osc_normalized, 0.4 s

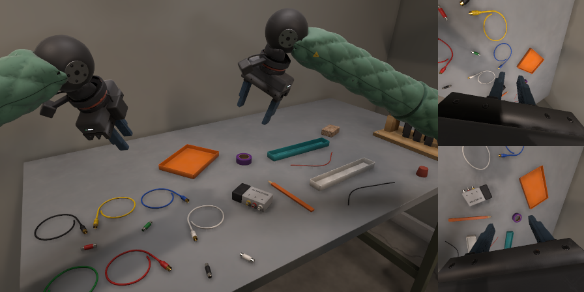R 726 -168 1050, 34 14 -93, 82 45 37, 72. L 713 154 1033, 37 -37 -85, 78 -37 50, 27. Camera 84 183 1305, 83 -33 -44, -37 -93 0

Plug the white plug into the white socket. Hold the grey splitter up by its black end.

[-0.025, 0.133, -0.206, -0.302, 0.186, 0.571, -0.31, -0.163, -0.146, -0.115, -0.108, 0.379, 0.646, 0.52]
